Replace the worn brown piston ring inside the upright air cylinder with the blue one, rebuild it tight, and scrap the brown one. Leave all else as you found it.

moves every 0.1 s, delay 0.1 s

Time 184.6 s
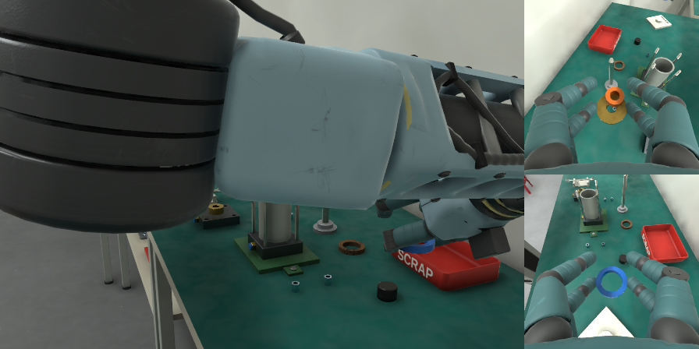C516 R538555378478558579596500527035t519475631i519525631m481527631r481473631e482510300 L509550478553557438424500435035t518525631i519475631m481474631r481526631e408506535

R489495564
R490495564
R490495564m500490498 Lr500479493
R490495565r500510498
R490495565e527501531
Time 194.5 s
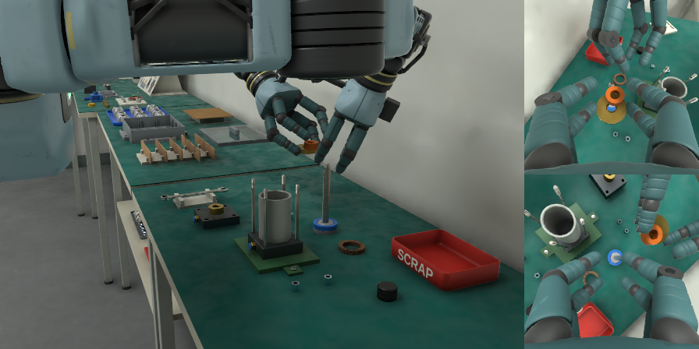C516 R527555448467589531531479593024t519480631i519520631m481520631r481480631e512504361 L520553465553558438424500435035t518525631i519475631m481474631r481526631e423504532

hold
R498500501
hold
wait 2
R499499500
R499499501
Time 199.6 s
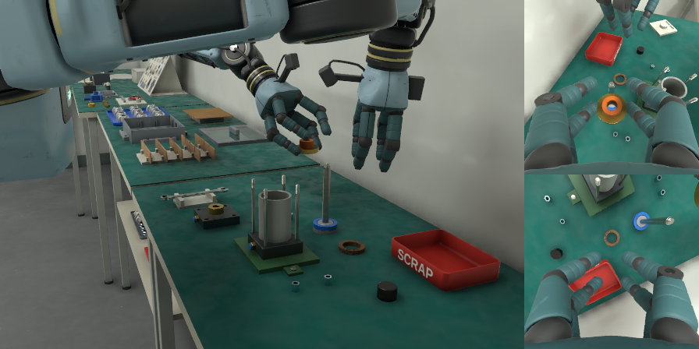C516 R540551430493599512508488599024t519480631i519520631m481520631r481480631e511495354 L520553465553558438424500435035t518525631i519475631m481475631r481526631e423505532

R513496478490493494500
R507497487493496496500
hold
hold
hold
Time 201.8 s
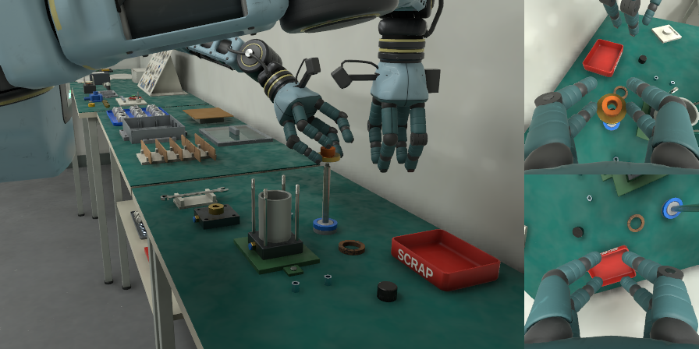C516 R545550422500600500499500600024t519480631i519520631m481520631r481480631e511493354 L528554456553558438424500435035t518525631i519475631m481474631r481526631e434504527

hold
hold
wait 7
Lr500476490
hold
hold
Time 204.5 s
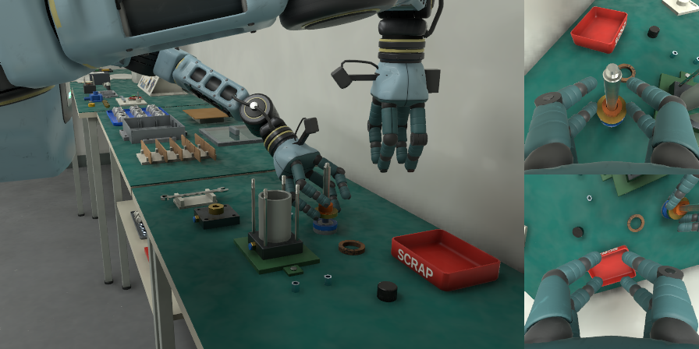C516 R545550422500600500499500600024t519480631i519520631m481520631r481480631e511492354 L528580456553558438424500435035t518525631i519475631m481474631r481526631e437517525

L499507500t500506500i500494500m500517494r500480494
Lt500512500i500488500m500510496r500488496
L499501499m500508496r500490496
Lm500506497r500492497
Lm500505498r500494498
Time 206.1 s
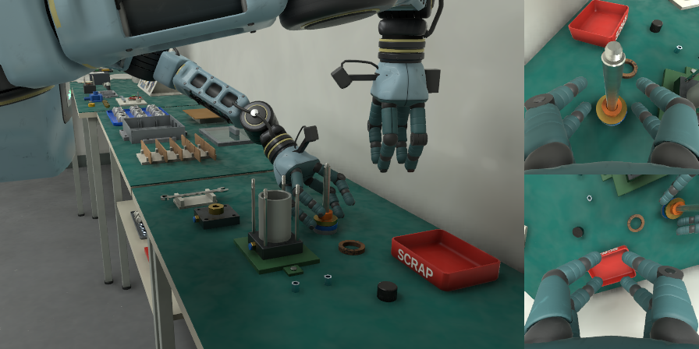C516 R545550422500600500499500600024t519480631i519520631m481520631r481480631e511492354 L528582456553558438424500435058t518537631i519463631m481464631r481536631e437520524

hold
R496500506 L497497502
R493501515 L494494505
R487503529 L488487512
R482504541 L483479517
R478505551e496503545 L477471522500498501500
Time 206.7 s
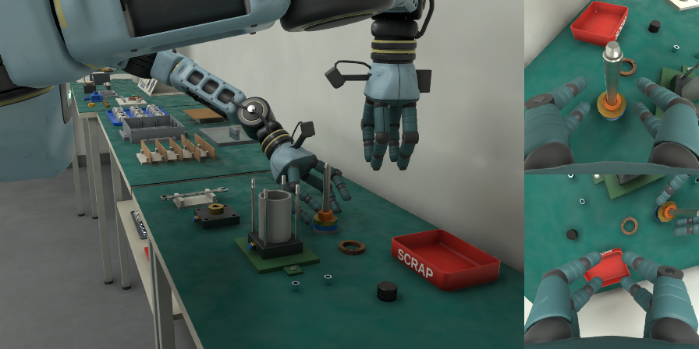C516 R543551428500600500499500600024t519480631i519520631m481520631r481480631e511492357 L526580458553558438424500435058t518537631i519463631m481463631r481537631e435519526

R476506556e492502551 L472466523501495504500t500506500i500494500m500494500r500506500
R476506557 L464472519503487512500t500514500i500486500m500486500r500514500
R478505553 L457481512505478521500
R482503541 L452492505506470528500e487457503
R487502528502499499500 L452499502508464532500e494476500
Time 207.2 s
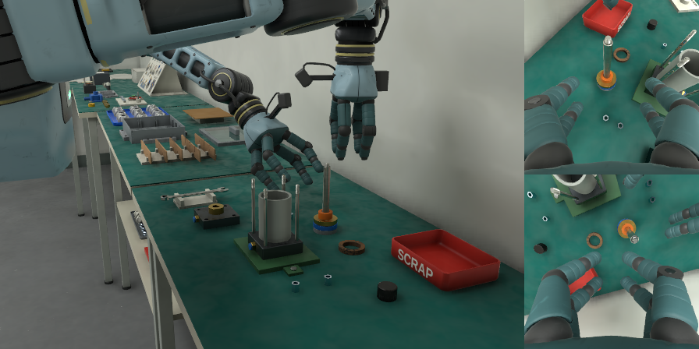C516 R534553451499600499499501600024t519480631i519520631m481520631r481480631e508494378 L512570467553568449436492423082t518550632i519452631m481452632r481548631e424504532

R492502517 L452504500509459534500e504486497
L450507500511455537500
L448509499511453539500
R499499499 L447509499511454540500
L453508499510460536500
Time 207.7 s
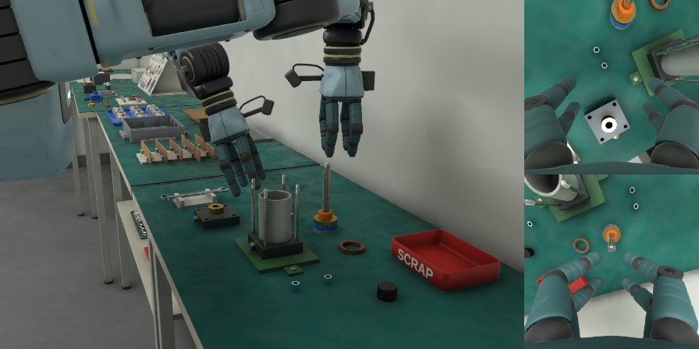C516 R532554457500600500498500600024t519480631i519520631m481520631r481480631e505495385 L491573468530594485498485401085t518551631i519449631m481449631r481550631e426495530

L462506499508469528500e527490484
L475504499506480519500e519494489
L486501499
hold
hold
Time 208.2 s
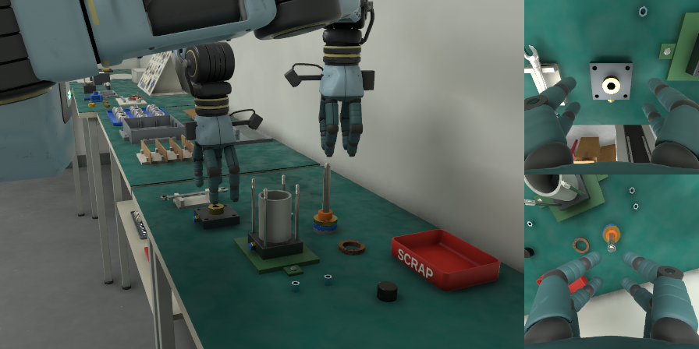C516 R531554457500600500498500600024t519480631i519520631m481520631r481480631e505495385 L478575469501600500535499406086t518551631i519449631m481449631r481550631e435492525

L499500499500499501500
hold
hold
R500504499 L500504499
R500508499500501500500 L500509499
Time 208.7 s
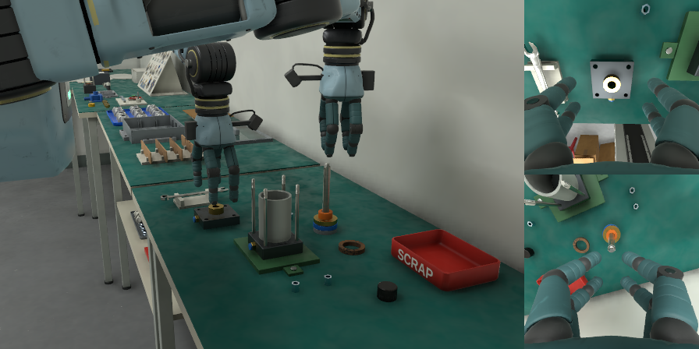C516 R531554457500600500498500600024t519480631i519520631m481520631r481480631e505495385 L478575469500600500536500407086t518551631i519449631m481449631r481550631e435492525

R500516499 L499517499
R500520499 L499523499
R500523499499500500500 L500526499
R499521499 L500525499
R499516499 L499519499500500500500
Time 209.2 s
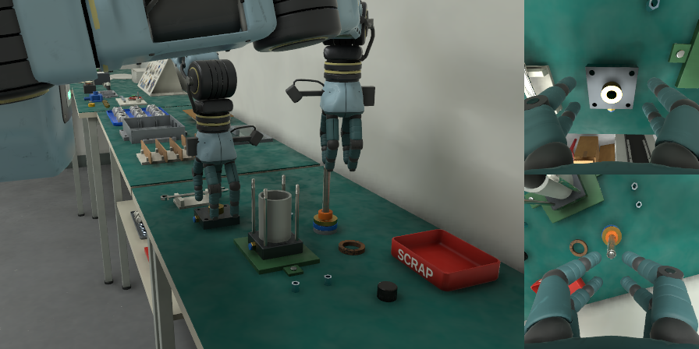C516 R532561457500600500499500600024t519480631i519520631m481520631r481480631e505498385 L478583468500600500536500407086t518551631i519449631m481449631r481550631e437495525

R499511499 L499512499
L499506499
hold
hold
Rt500505500i500495500m500495500r500505500 Lt500495500i500506500m500505500r500494500
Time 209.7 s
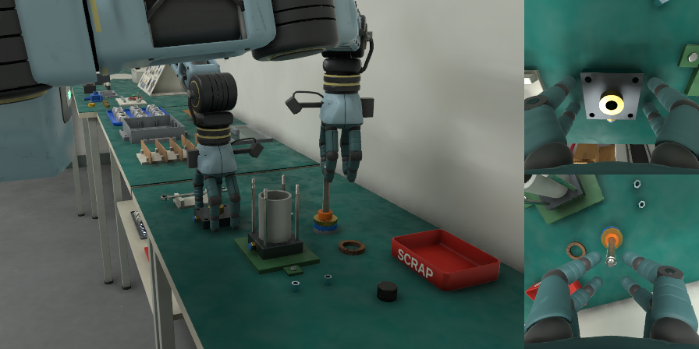C516 R532565457500600499499501600024t519480631i519520631m481520631r481480631e505501386 L478588468500600500536500407086t518551631i519449631m481449631r481550631e439498524

Lt500489500i500512500m500511500r500488500
Rt500505500i500495500m500495500 Li500512500r500488500
Rt500505500i500495500m500495500r500505500 Lt500490500i500510500m500511500r500490500
Rt500505500i500495500m500495500r500505500 Lt500494499i500511499m500510499r500489499
Rt500504500i500495500m500495500 Lt500484497i500527495m500526495r500473495
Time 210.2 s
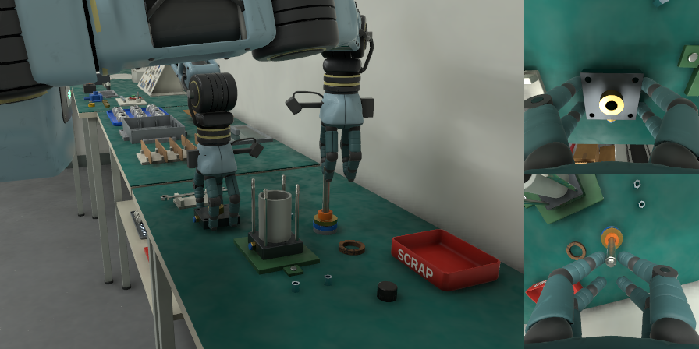C516 R532565457500600499499501600011t519487631i519514631m481514631r481486631e505501386 L478588468500600500536500407065t518540632i519459631m481459632r481540631e439498524

Rt500504498i500493497m500494497r500506497 Lt500473494i500543487m500542488r500458487
R499500499t500512493i500481490m500482490r500517491 Lt500471493i500545485m500543486r500456485
Rt500519490i500472483m500474484r500525485 Lt500474495i500541487m500540488r500459487
Rt500517491i500474485m500480488r500520488 Lt500477496i500537490m500537490r500463490
Rt500519490i500471482m500478486r500523486 Lt501480497i500534492m500533492r500466492
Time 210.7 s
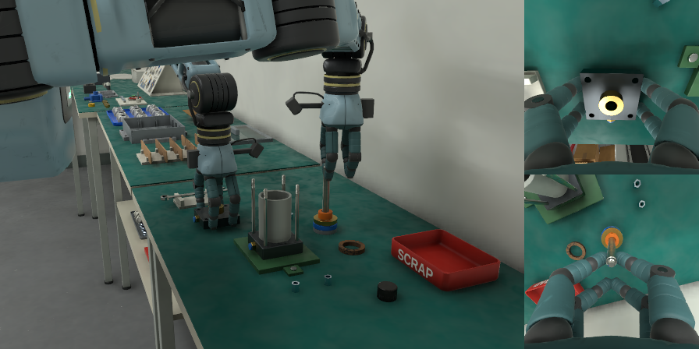C516 R532565457500600499499501600005t519489630i519511630m481505628r481494628e505501386 L478588469500600500536500407061t518539631i519461631m481461631r481538631e439498524

Rt500520489i500470481m500477485r500524485 Lt501481497i500532493m500531493r500468493
Rm500476484r500524484 Lt500482498i500531494m500530494r500470494
Rt500520489 Lt500483498i500530494m500529494r500471494
Lm500528494
R499497498i500469480r500524484 L499496499
R499495498 L499490499
R499488499 L499478499
R499480499 L499463499
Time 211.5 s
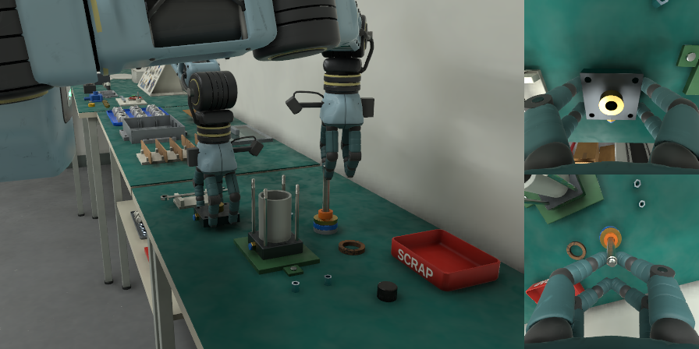C516 R532564457500600499499501600005t519490630i519511630m481505628r481495628e505501386 L478586469500600500536500407062t518539631i519461631m481461631r481539631e439498524

R498470499 L499447499e487475502
R498460498e497481501 L500434499
R499451498e495478502 L500427498
R499445498e493476504 L500424498
R497444497i500469479e493477503 L499432498500501501500
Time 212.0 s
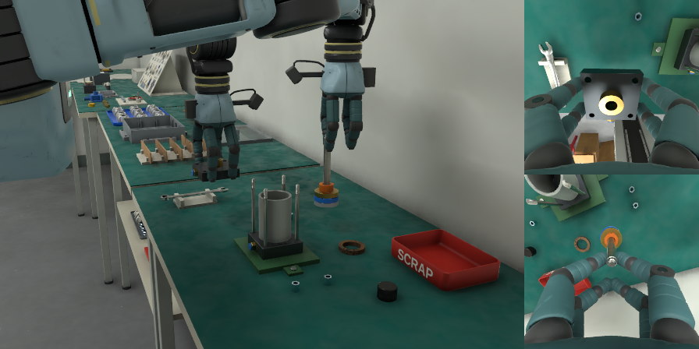C516 R532550457500600499499501600005t519490630i519511630m481505628r481495628e505495386 L478563469500600500536500407062t518539631i519461631m481461631r481539631e433488526

R493448494e494477497 L499446499
R487456487 L499464499
R480467480
R472478471 L499492498
R465488464500500501500 L499497498i500531493m500529494r500470493
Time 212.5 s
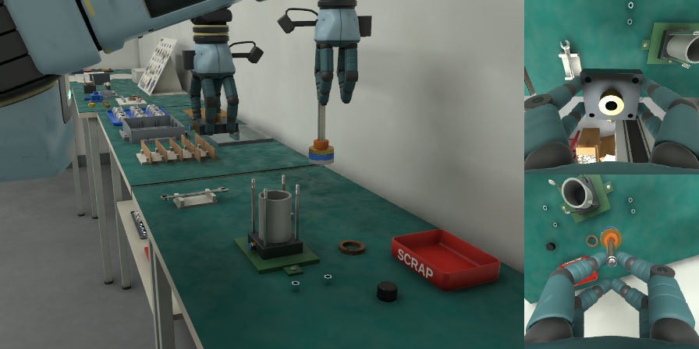C516 R527532454501600500499500600005t519490630i519511630m481505628r481495628e504485382 L478545469500600500536500407062t518539631i519461631m481461631r481539631e428481525

R461495461e509491454
R461500461e506492457
R465503465
R471506472
R480508480
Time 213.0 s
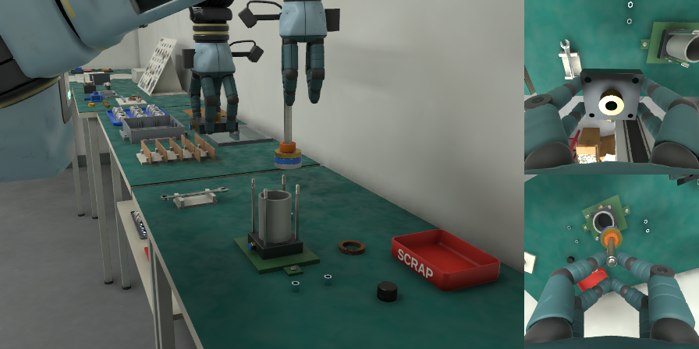C516 R513530439501600500499500600005t519490630i519511630m481505628r481495628e507481364 L478545468499600500536500407062t518539631i519461631m481461631r481539631e428481525

R488508489
R494506494
hold
hold
hold
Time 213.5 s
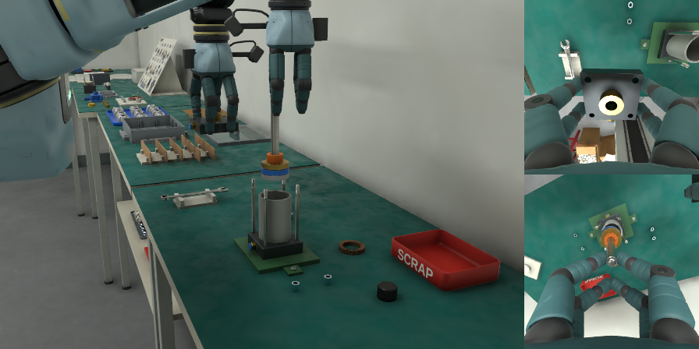C516 R509533435500600500499500600005t519490630i519511630m481505628r481495628e508482359 L478545468499600500536500407062t518539631i519461631m481461631r481539631e428481525

hold
R499500499
R499501499
R499503499501500500500
R499505499
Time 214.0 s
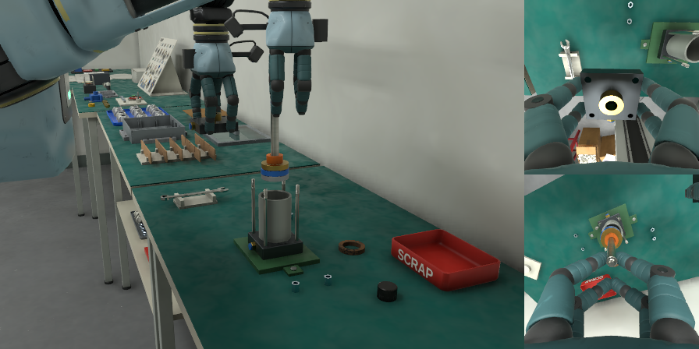C516 R509534435500600500499500600005t519490630i519511630m481505628r481495628e508482359 L478545468499600500536500407062t518539631i519461631m481461631r481539631e428481525

R498508499
R498511499
R498514499
R499516499
R499516499
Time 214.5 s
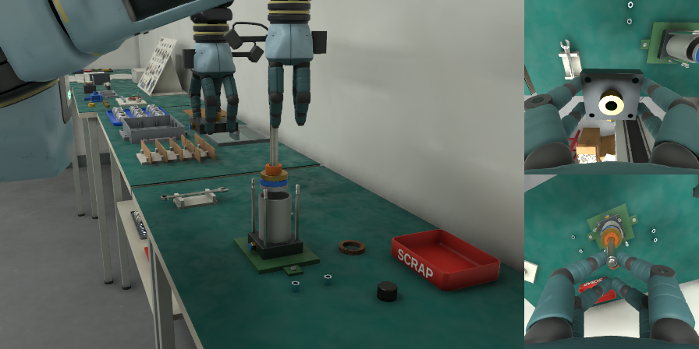C516 R509538435500600500499500600005t519490630i519511630m481505628r481495628e508484358 L478545468499600500536500407062t518539631i519461631m481461631r481539631e428481525

R499517499
R499519499
R499522499
R499525499e502508501
R499526499i500468478m500475483r500525483
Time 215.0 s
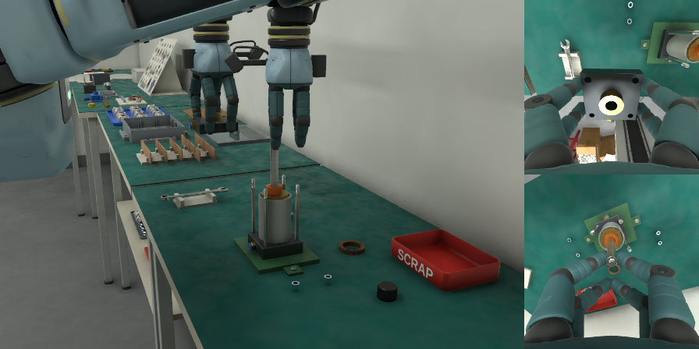C516 R509547435500600500499500600005t519490630i519511630m481505628r481495628e510487359 L478545468499600500536500407062t518539631i519461631m481461631r481539631e428481525

R499524499
R499521499
R499515499
R499509499
R499504499501500500500
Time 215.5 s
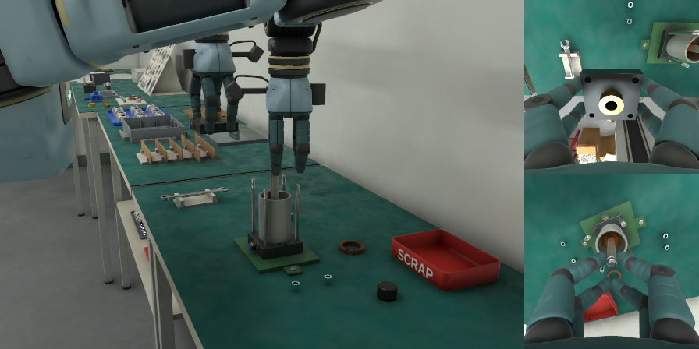C516 R509556435500600500499500600005t519490630i519511630m481505628r481495628e510491359 L478545468499600500536500407062t518539631i519461631m481461631r481539631e428481525

hold
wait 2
Rt500511496i500482491m500487493r500513493
Rt500500499i500499500m500501500r500501500
Rt500498500i500502500m500502500r500498500
R499500499t500496500i500504500m500504500r500496500
